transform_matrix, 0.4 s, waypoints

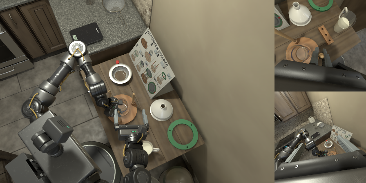R 386 -109 646, 54 79 -29, 78 -60 -18, 110. L 424 32 205, 25 -44 -86, -87 -50 0, 13. Base. Camera 193 -336 1592, 27 27 -92, 75 -66 3
right matrix: 0.319 0.777 0.542 0.386 0.127 -0.602 0.788 -0.109 0.939 -0.183 -0.291 0.646; gripper: 0.110
left matrix: 0.430 -0.867 0.252 0.424 -0.747 -0.498 -0.440 0.032 0.507 0.001 -0.862 0.205; gripper: 0.013
base: 0.000 0.000 0.000

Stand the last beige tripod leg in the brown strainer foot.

left matrix: 0.430 -0.867 0.251 0.424 -0.747 -0.498 -0.440 0.033 0.506 0.002 -0.862 0.194; gripper: 0.000
